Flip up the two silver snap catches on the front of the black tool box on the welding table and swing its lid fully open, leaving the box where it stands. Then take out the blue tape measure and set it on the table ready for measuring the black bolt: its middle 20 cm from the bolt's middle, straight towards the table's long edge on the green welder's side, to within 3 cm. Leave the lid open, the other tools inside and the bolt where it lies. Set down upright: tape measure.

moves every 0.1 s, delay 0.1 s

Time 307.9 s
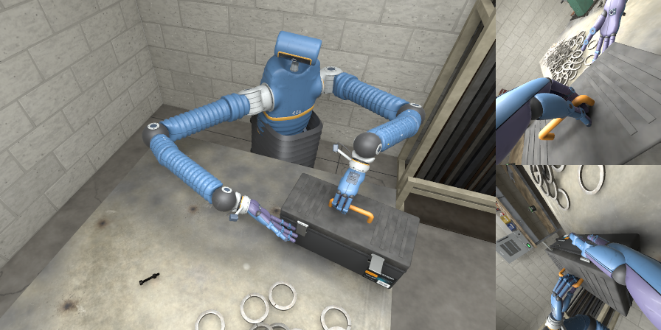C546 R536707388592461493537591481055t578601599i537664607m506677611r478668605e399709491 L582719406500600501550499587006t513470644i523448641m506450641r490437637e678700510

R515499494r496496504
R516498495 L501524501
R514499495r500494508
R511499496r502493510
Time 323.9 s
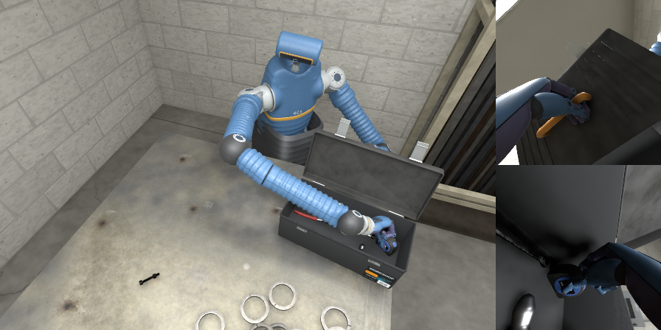C546 R630755387550582473576473559015t519522646i512567642m507537571r491534559e485686446 L602715441450511414505599510000t515457643i524451641m506460638r490454637e693806563

Rt497510499i505478492m500501496
Rt495504499i504483494
Rm500500497
Rm500499498
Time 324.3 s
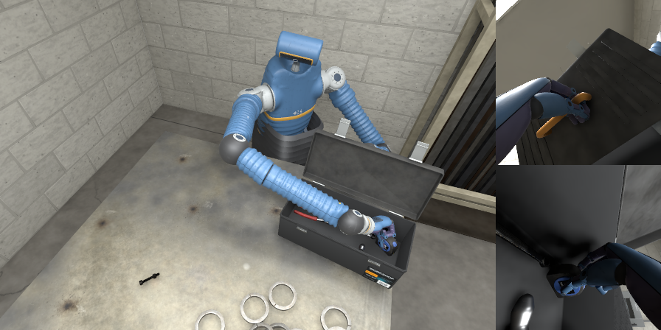C546 R630755387550582473576473559019t518519645i514567642m507538567r491536557e485686446 L602715441450511414505599510000t515457643i524451641m506460638r490454637e693805563

hold
Rt498510500i502484495
L500498501500500500500
hold
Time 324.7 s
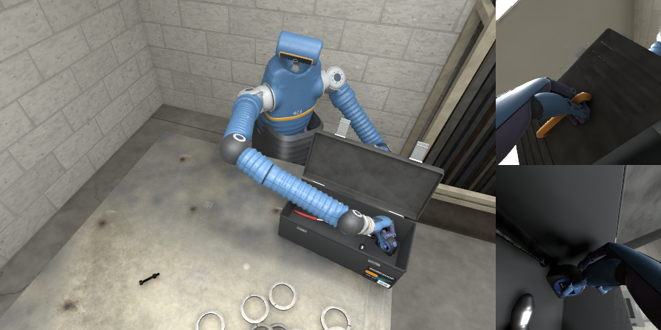C546 R630755387550582473576473559020t516517645i514567642m506538566r491536557e485686446 L602715441450511414505599510000t515457643i524451641m506460638r490454637e693805563

hold
L501499502
L500498502500500500500
hold
hold
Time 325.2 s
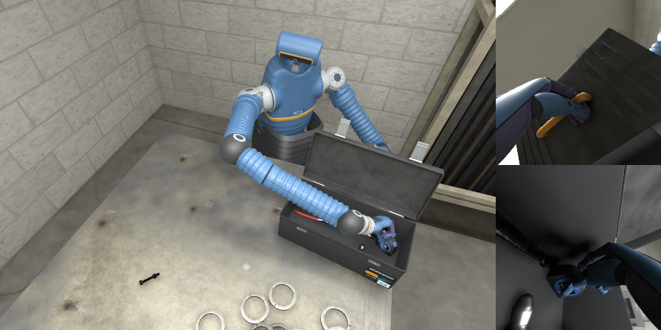C546 R630755387550582473576473559021t516517645i514567642m506538566r491536557e485686446 L602715441450512414505599511000t515457643i524452641m506460638r490454637e693805562

Rt497510500 Lt490471490i493526485
Li493527485m499503499
R500497501 Lt494486496i497513494m499501500r500501500
R500494500 Lt499501500i502498501m499498501r500501500
R499490499 Lt499502500i502497501m499498502r500499500
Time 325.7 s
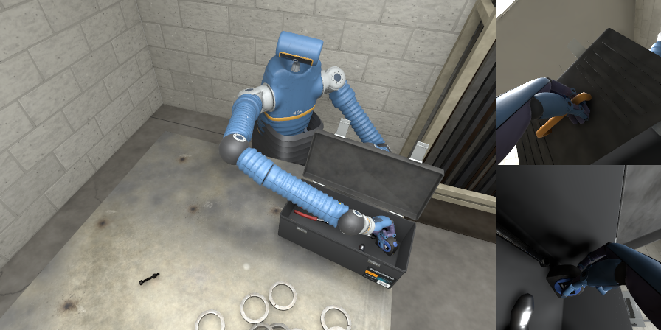C546 R630755387550582473576473559021t515517645i514567642m506538566r491536557e485686446 L602715441450512414505599511000t514458643i524452641m505461638r490454637e693805562

R499484499t498512500i503482494 Lt499502500m499497502
R497478498t498516501i503479493 L500498502t499502499i500498500m499496501r500499500
R494472497t498520500i502476491 Li500497500r500498500
R490468496t498522499i502472489 Lt499506501i501494501m500492502r500495500
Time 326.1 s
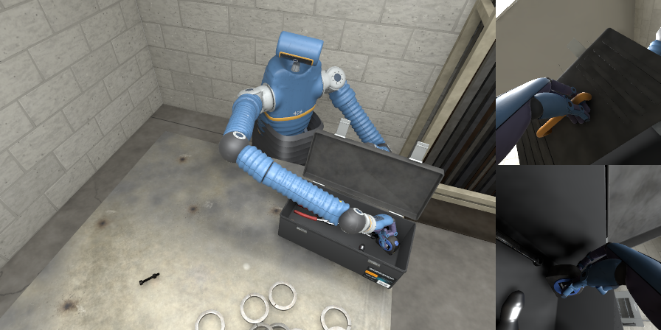C546 R629750386550582473576473559020t515518645i516567643m506538566r491536557e485683447 L602715441450512414505599511000t515460643i525449641m504461638r490453637e693805562

R485464495t499524499i503469487 Lt499514501i501490501m500487504
R479463494t499528498i504466485e490492504 L500498501499500500500t498520501i501486501m500484504r500495499
R474461492 L500500500t499516500i499482501m498485503r500492500
R470462493500501500500i507465485 L500500499499499499500t500512500i498479501m501486501r500489500
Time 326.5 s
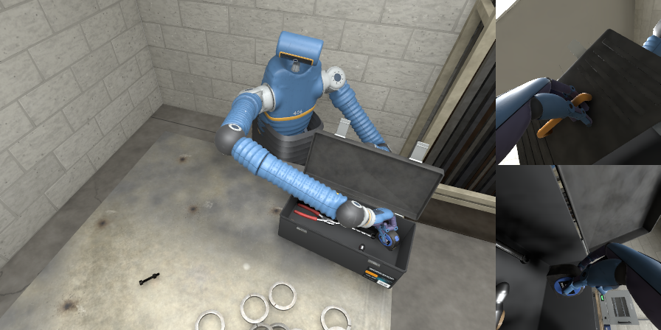C546 R623736383550582473576473559016t516522646i512567642m506538566r491536557e481676449 L602714441449511414505599510013t514473644i524443641m504447641r490447637e693805563

R467461494500502500500i506466486 L501498500t500509499i498478500m501488500r500488501
R461466496500504500500 L501496501499500500500t500509499i497481499m502490500r500488500
R455473498500507500500 L501495502i497487499r500491500
R448481500500511500500e457490518 L500495502i498493500
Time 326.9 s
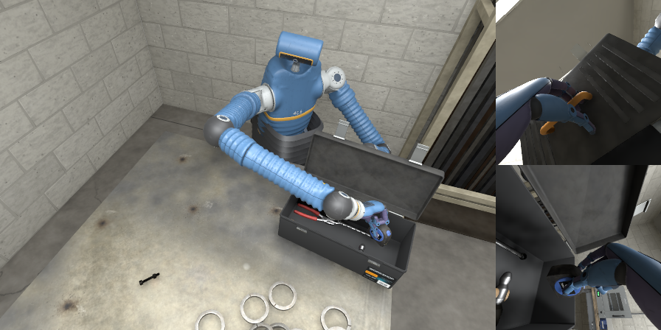C546 R608721380549582471578473557016t515522646i512567643m506538566r491536557e470670454 L603714441450510414506599509046t514486644i522419641m504430642r490433637e693806563

R442487502500514500500e450492522 L500494502t501502500i498498501
R437491504499516500500e448491527 L501494503t501501500i501502502m501500500
R435494505499517501500e449489532 L504495506i502504502
R434496506499518501500 L507495510i502505501
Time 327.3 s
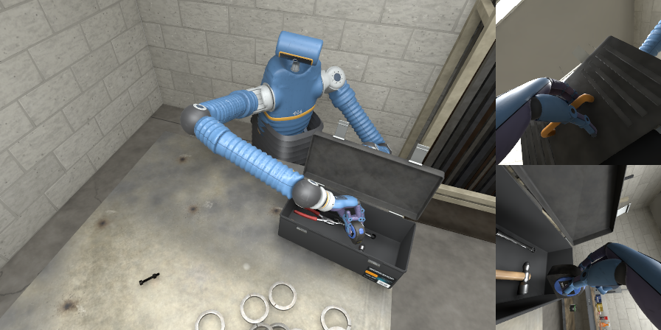C546 R587716379544582463586473543016t515522646i512567643m506538566r491536557e448665465 L602713442450510414505600508053t515489644i519414641m505428643r490428637e693805562

R434495505499518500500 L509494514i500505501
R435495506500518500500t498526498i507466485 L511494518501499500500i501503501
R436495505500518501500 L513494519502499500500i502504500
R438495505499518501500 L516492516503498499500i502504499
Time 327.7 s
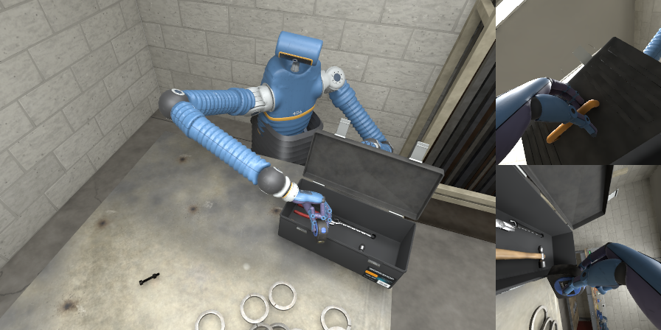C546 R554716381532581451595473516016t515522646i514567643m506538566r491536557e427659482 L606711447450511414505599509050t515489644i521421643m506428643r490428637e697804566

R438495504499518501500e476482539 L518488513505496498500i501504499
R437496504500518501500e481481539 L520484509508494497500i500503500
R435497503500517501500t502526498m501499500e487476540 L521481504510492497500i500503500
R434499502499517501500e492474539 L523479499512490496500
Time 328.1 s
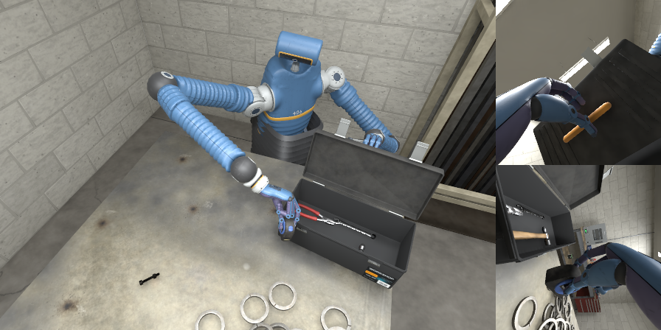C546 R527715382518581444596473491015t513522646i523567643m506538566r491536557e415652501 L613707452455518413507598517047t515489644i523426642m506428643r490428637e707796570

R434502502499517501500t504526498e495476535 L524477497513489496500
R434505501499517501500e498480530 L525476497514489496500
R435509500500516501500t504526498e499484525 L526476497514489495500
R435512499500515502500e500488520 L525476496514489495500
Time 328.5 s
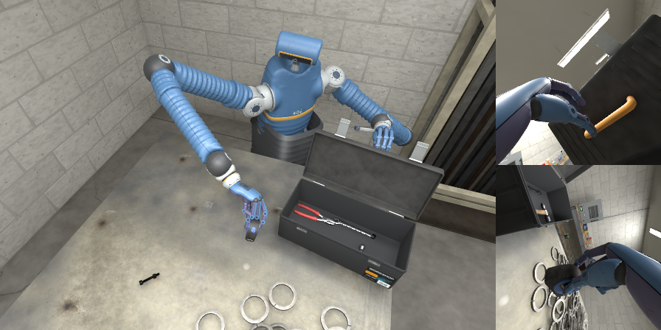C546 R498717382505580440591472469016t515522646i523567643m506538566r491536557e410643517 L624700450470537412508593536046t515489644i523428642m506428643r490428637e719776567

R435512499499515502500t505526498 L524476496514489496500
R435513498499515501500 L522478497513490496500
R435513498500515501500 L519481497511491496500
R435513499500514501500 L515485498508493497500
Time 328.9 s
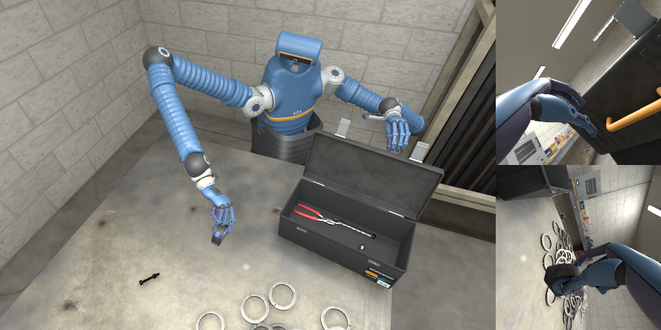C546 R470724381492580440582471451016t518522646i523567643m507538566r491536557e408640527 L635692448486556418507583555046t515489644i523428642m506428643r490428637e725754563

R435512499499514501500t504527498i496465484 L510489499505496498500
R435513498499515501500 L506493501503498499500
R435512498499515501500t505527498
R435513498499515501500t509528497i482468483 L502498501
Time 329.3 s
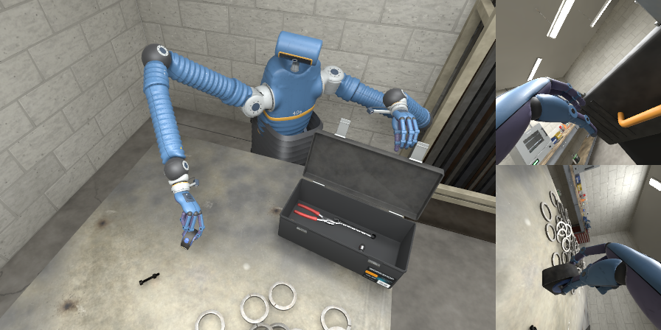C546 R445730381481580442572471437014t518522646i534564643m507538566r491536557e406640531 L640688448493563423506578563046t515489644i523428642m506428643r490427637e727745561

R435513498499514501500t511528497
R436513498500514501500e505500489
R435512498500515501500t499525498i504470487
R436512497499514501500t492524498i505472488
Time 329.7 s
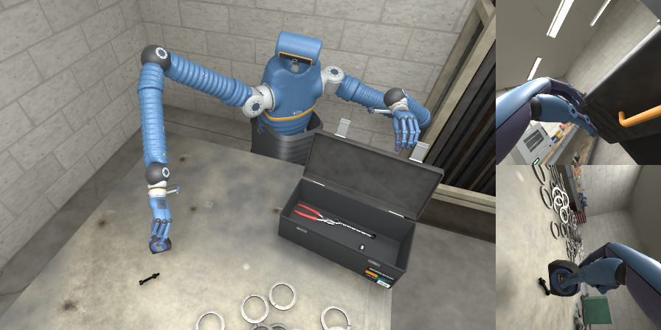C546 R413738380468579448555470422012t531524646i513565642m507537566r491536557e405641531 L640688447494563423505577563046t515489644i523428642m506428643r490427637e727745561

R438512497499513501500
R441513498500512501500t491524498i506470488
R446513499500510501500t491524498
R454512499499507501500t491524498i506469487e493517486
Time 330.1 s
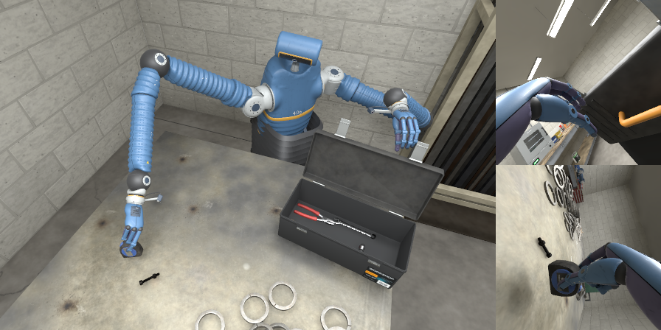C546 R386746379459579455539470413013t528524646i513566643m507537566r491536557e404645527 L640688447494563423505577563046t515489644i523428642m506428643r490427637e727745561

R461512499499505501500e489520490
R469510500e487523494
R476510501t496525498i502468486e487523497
R483506501e489519497
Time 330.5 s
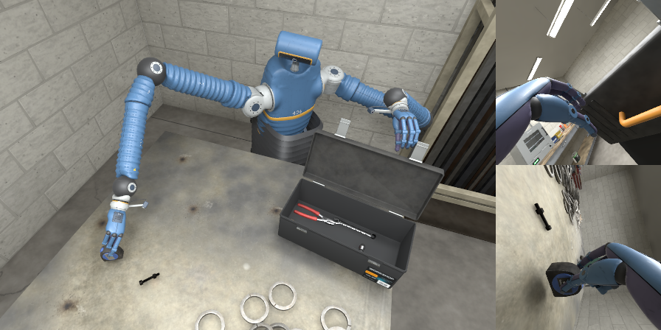C546 R368752378455579457533470410015t521522646i516567644m507537566r491536557e399652525 L640687447494563423505577563046t515489644i523428642m506428643r490427637e727745561

R489501501e492514497
R494500502e495510496
Rt496525498e498507495
hold
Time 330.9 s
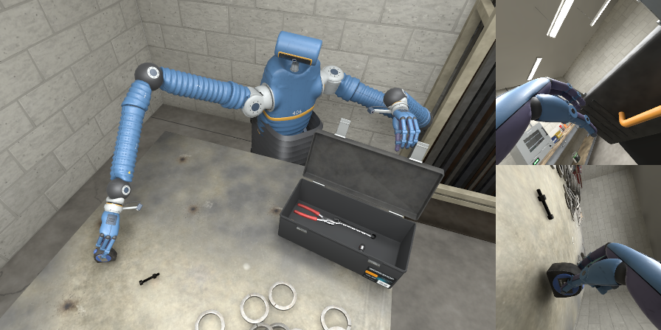C546 R362755378455578457533470410015t519522646i514567643m507537566r491536557e396658526 L640688448494563423505577563046t515489644i523428642m506428643r490427637e727745561

R501496501
hold
hold
Rt496525498
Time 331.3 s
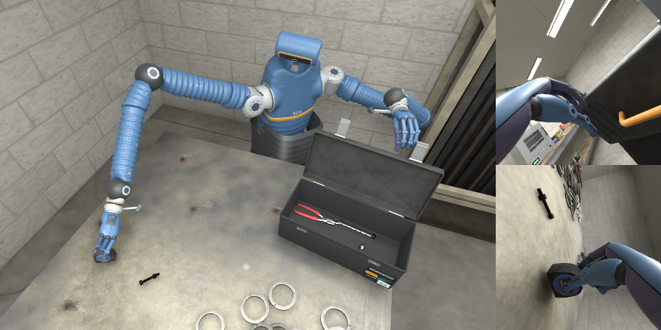C546 R362755378455578457533470410015t518522646i514567643m507537566r491536557e396658526 L640688447494563423505577563046t515489644i523428642m506428643r490427637e727745561

R501496502
R501495502
hold
hold
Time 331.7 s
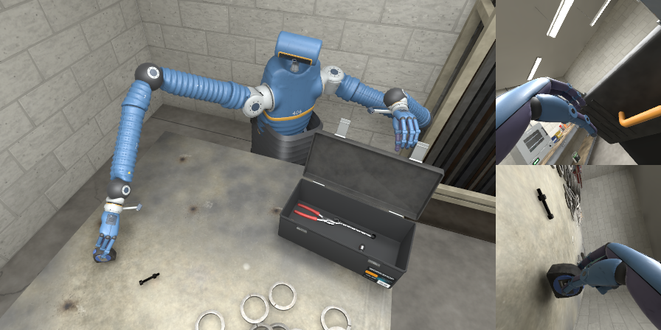C546 R362755378455578457533470410015t517522646i514567643m507537566r491536557e396657526 L640688447494563423505577563046t515489644i523428642m506428643r490427637e727745561

hold
R500499501t496525498i505467486
R500501501
R501504501
R501505501
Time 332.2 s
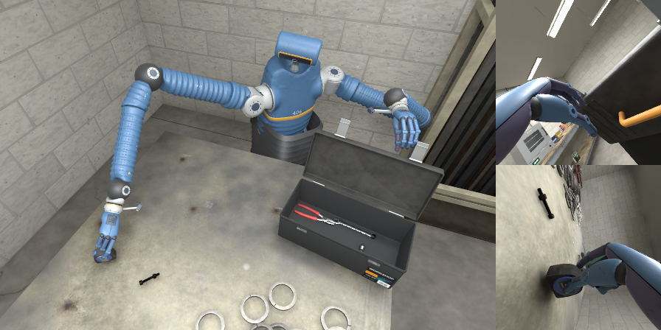C546 R362756378455578457533470410016t515522646i519567644m506537566r491536557e396658526 L640688447494563423505577563046t515489644i523428642m506428643r490427637e727745561

R501505502
R500504502
R501502502t500525498
R501502501
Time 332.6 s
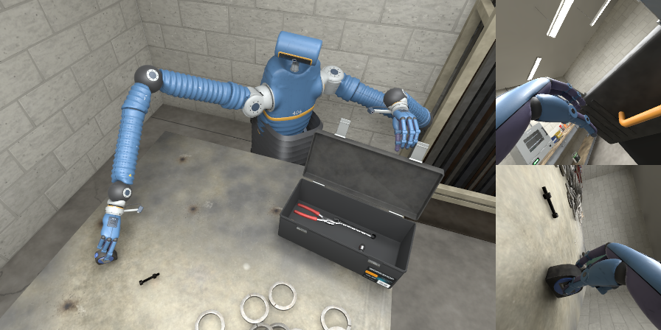C546 R362759378455578457533470410015t514522646i519567644m506538566r491536557e395660525 L640688447494563423505577563046t515489644i523428642m506428643r490427637e727745561

Rt502525498i499467485 L500499501
R500503501t501519499i499474490
Rt500507500i501491498
Rt499500500i504500500
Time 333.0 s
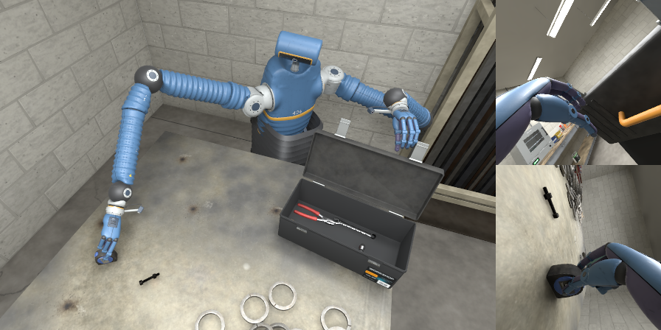C546 R362759378455578457533470411016t515522646i515567643m506538566r491536557e395661525 L640688447494563423505577563046t515489644i523428642m506428643r490427637e727745561

Rt498499500i502500500
Ri501500500
Rt498499500i501500500
Rt498497500i501502500m500501500
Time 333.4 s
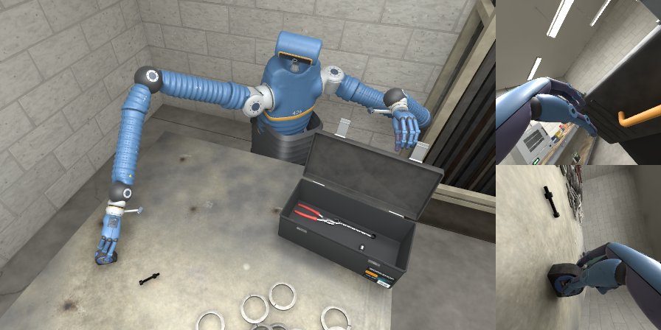C546 R362760378455578457533470410019t515520646i518570644m506537566r491536557e394661525 L640688447494563423505577563046t515489644i523428642m506428643r490427637e727745561

R501497501t498492499i500506499m500499502r500498504
Rt499486498i498508498m500500505r500496507
Rt500486498i497508499m500499507r500496508
Rt500489498i497507499m501496507r500499507
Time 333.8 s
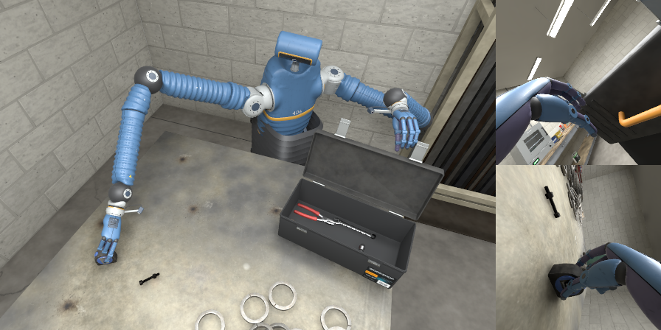C546 R362760378455578457533470410030t514511645i518575643m506537568r491533561e395661525 L640688447494563423505577563046t515489644i523428642m506428643r490427637e727745561

Rm500498507r500500505
Rm500500503r500500504
Rm500500503
Rm500500503
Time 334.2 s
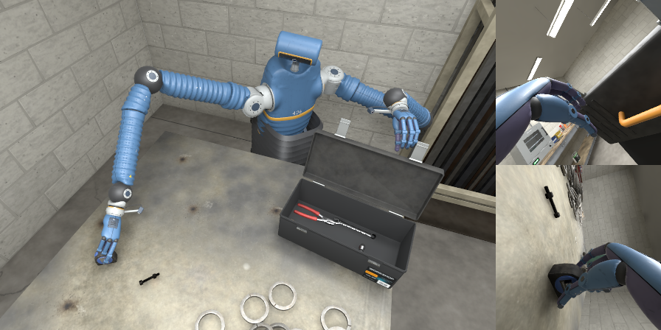C546 R362760378455578457533470410043t515501643i515582642m506535576r491532569e395661525 L640688447494563423505577563046t515489644i523428642m506428643r490427637e727745561

hold
Rm500500503
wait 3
R501496502
R502495503
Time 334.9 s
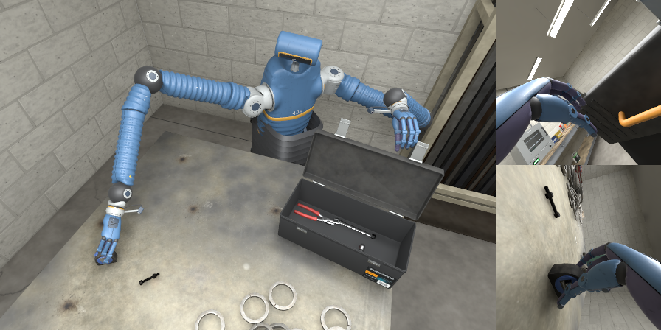C546 R362760378455578457533470410043t515500643i515582642m506535580r491532570e395661525 L640688447494563423505577563046t515489644i523428642m506428643r490427637e727745561

R503492504
R503489505
R504486507
R505484508
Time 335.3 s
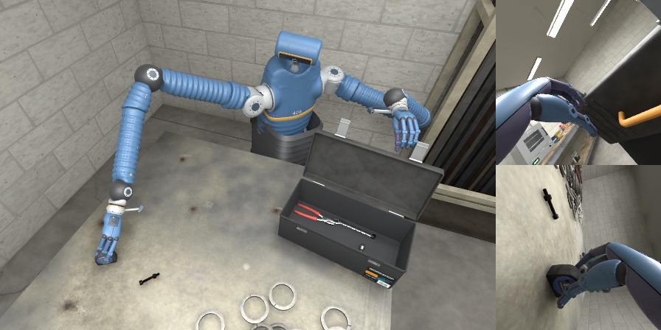C546 R363758379455578457533470410043t515500643i515582642m506535580r491532570e395658526 L640688447494563423505577563046t515489644i523428642m506428643r490427637e727745561

R507480508
R508474508
R509466509
R510462510
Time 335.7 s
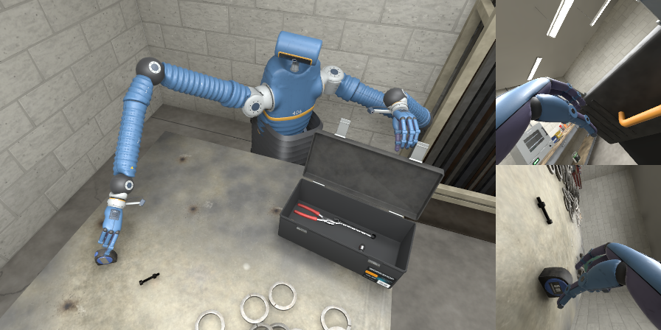C546 R366750382455578457533470410043t515500643i515582642m506535580r491532570e398652529 L640688447494563423505577563046t515489644i523428642m506428643r490427637e727745561

R510462509
R510465508
R507474506
R504483504
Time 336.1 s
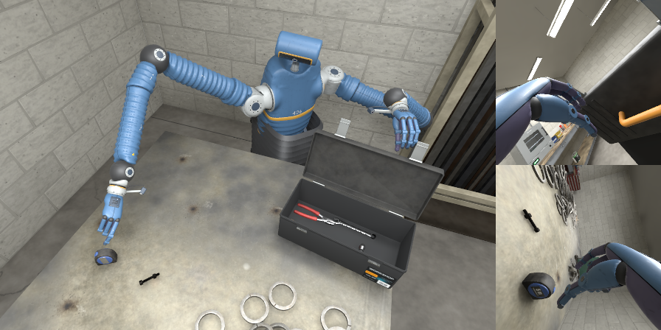C546 R370735385455578457533470410043t515500643i515582642m506535580r491532570e404641535 L640688448494563423505577563046t515489644i523428642m506428643r490427637e727745561

R502492503
R501495502
hold
hold
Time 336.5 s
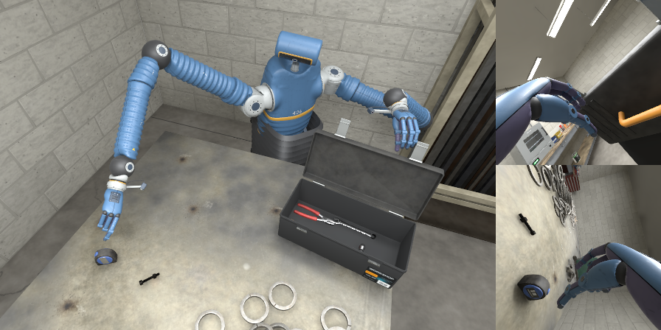C546 R371732386455578457533470410043t515500643i515582642m506535580r491532570e405639536 L640688447494563423505577563046t515489644i523428642m506428643r490427637e727745561

hold
hold
hold
R500498501
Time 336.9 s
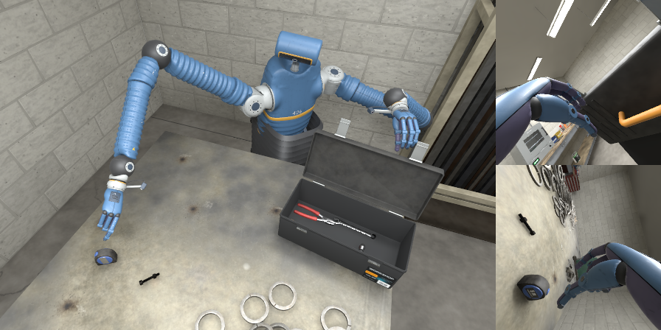C546 R371731386455578457533470410043t515500643i515582642m506535580r491532570e406639536 L640688447494563423505577563046t515489644i523428642m506428643r490427637e727745561

hold
hold
hold
hold
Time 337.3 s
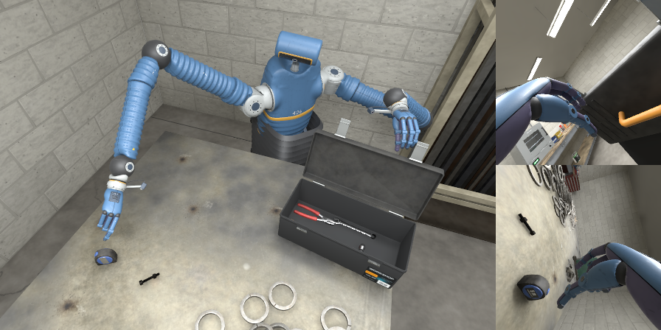C546 R371732386455578457533470410043t515500643i515582642m506535580r491532570e406639536 L640688447494563423505577563046t515489644i523428642m506428643r490427637e727745561

done
